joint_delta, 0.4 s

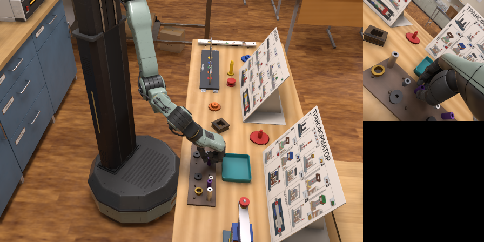R joints 41 26 87 36 -100 -65, 576 -270 45, 0 0 -100, 82 57 0, 7, tips 20 41 149, 31 69 150, 8 66 150, -13 48 79. Torso joints 631. Base. Camera 905 -1143 1053, -35 66 -66, 88 48 2

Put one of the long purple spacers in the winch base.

R500498496499505496493t501510497i499497498m499496498r500500494 T522
